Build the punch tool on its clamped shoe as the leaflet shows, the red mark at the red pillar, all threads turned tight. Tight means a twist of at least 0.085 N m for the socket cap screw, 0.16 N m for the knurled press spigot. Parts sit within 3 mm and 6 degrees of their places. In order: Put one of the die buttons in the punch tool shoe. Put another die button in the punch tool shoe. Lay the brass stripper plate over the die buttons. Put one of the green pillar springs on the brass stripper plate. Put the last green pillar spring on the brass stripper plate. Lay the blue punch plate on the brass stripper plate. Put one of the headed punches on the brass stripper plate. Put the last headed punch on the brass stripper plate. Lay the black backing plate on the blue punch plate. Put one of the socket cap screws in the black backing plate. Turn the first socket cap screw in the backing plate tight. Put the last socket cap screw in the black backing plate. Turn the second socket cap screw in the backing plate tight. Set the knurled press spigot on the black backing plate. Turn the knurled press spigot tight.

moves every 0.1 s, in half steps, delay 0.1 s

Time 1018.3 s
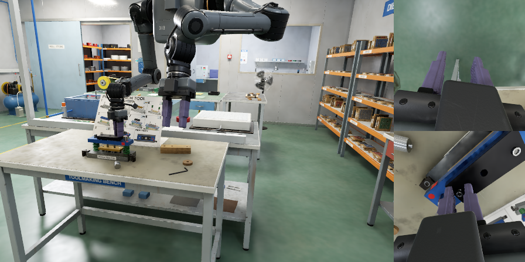C515 R406587542499600500420500560018e433518627 L484543418494595469410508543042e557467463

R500500500502388499500e491506480
R498500501502390499500
R500500500500390500500
R503500501500390500500
R500500500502390499500
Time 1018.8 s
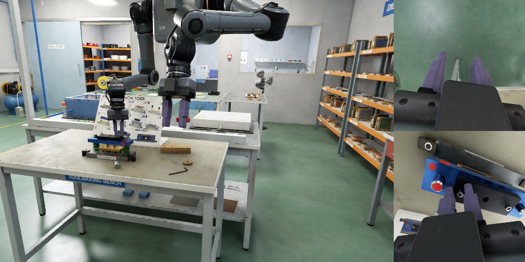C515 R407587542499600499410499457018e430519624 L484543418494595469410508543042e557467463

R499500498502390499500
R501500497500388500500e484504484
R498500501500388500500e495502496
R501500502500390500500e502500499
R503500501501390502500e503500501
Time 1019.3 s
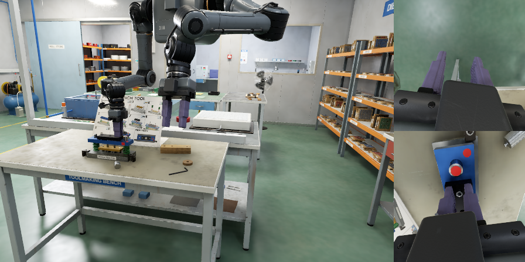C515 R406587542500600499495499400018e427521619 L484543418494595469410508543042e557467463

R500500500501390502500e499500498
R500500500502388499500e502500499
R499500498500388500500e500498500
R500500500500388500500e499500503
R498500501500392500500e498500501
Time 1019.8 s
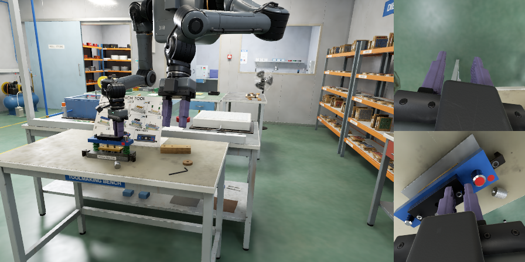C515 R407587542500600500585500447018e427520619 L484543418494595469410508543042e557467463

R500500500500406500500e497500499
R500500500500424500482e495502499
R500500500500456500500
R500500500
hold
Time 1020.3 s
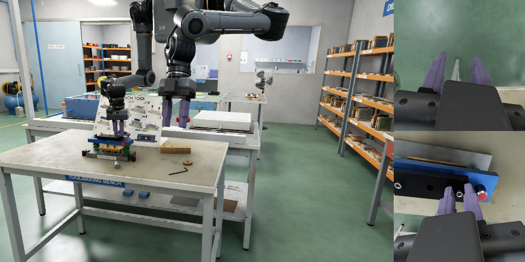C515 R406587542500600500599500512018e426521619 L484543418494595469410508543042e557467463

hold
hold
hold
hold
R500500500500532500500
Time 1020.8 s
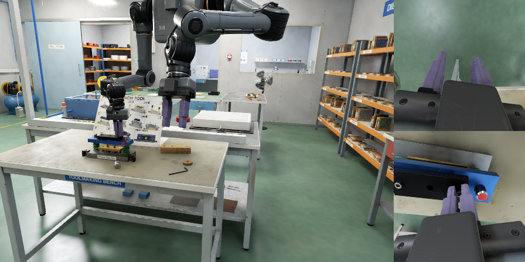C515 R406587542500600500599500512009e426521619 L484543418494595469410508543042e557467463

R500500500500566500500
R500500500500590500500
R500500500500606500500
R500500500500612500500
R500500500500614500500
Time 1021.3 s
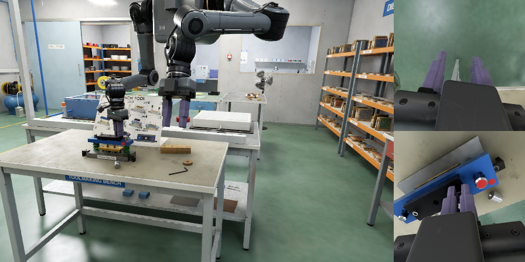C515 R406587542500600500580500440009e430520622 L484543418494595469410508543042e557467463

R500500500500614500500
R500500500498612501500
R500500500498612501500
R500500500500612500500
R500500500500612500500
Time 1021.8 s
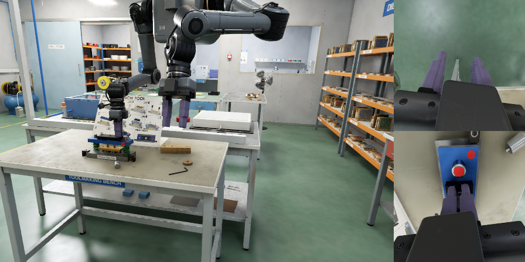C515 R406587542499600500483500402009e433519626 L484543418494595469410508543042e557467463

R500500500499614498500
R500500500499614498500
R500500500500612500500
R500500500500612500500
R500500500500614500500
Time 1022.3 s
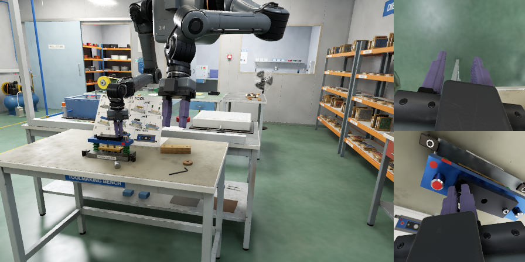C515 R406587542500600500402500481009e434518627 L484543418494595469410508543042e557467463

R500500500500612500500
R500500500500612500500
R500500500500612500500
R500500500498614501500e502506476
R500500500498614501500
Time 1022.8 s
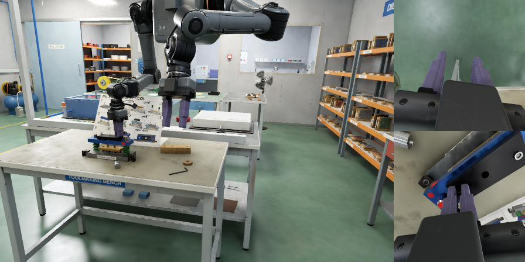C515 R406587542500600500430500571009e434519625 L484543418494595469410508543042e557467463

R500500500500614500500
R500500500499612498500
R500500500499612498500
R500500500500614500500e505504481
R500500500500612500500e501502495
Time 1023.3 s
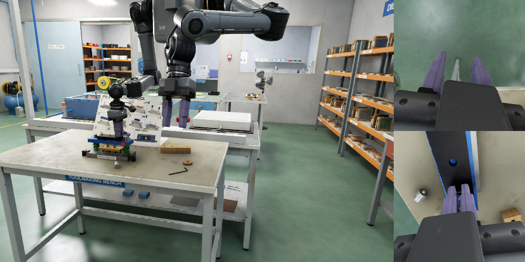C515 R406587542500600500532500595009e436520617 L484543418494595469410508543042e557467463

R500500500500612500500e503502501
R500500500500614500500e501502502
R500502500498614501500e503502501
R500502500500614500500e501502502
R500502500500614500500e504500500
